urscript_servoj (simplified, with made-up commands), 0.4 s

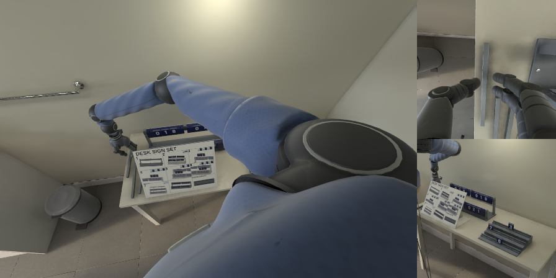R joints 74 10 -106 54 -67 -3 -102, 897 -34 50, 0 -1 -100, -53 -85 1, 24, tips 0 -24 176, 15 22 178, -15 23 178. Torso joints 884. Base. Head -41 52. Camera 116 -53 952, 46 -40 -79, -65 -76 0
servoj([1.2933, 0.1681, -1.8437, 0.9469, -1.1610, -0.0503, -1.7795])
rq_move(215)
set_thumb([0.000, -0.024, 0.176])
set_index([0.015, 0.022, 0.178])
set_middle([-0.015, 0.023, 0.178])
set_torso([0.884])
set_base([0.000, 0.000, 0.0000])
set_head([-0.7132, 0.9050])

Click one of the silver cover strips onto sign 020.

servoj([1.2727, 0.1415, -1.8577, 0.8867, -1.1381, -0.0352, -1.8199])
rq_move(222)
set_thumb([0.000, -0.020, 0.176])
set_index([0.015, 0.018, 0.178])
set_middle([-0.015, 0.020, 0.178])
set_base([0.000, 0.000, 0.0002])
set_head([-0.7105, 0.9050])
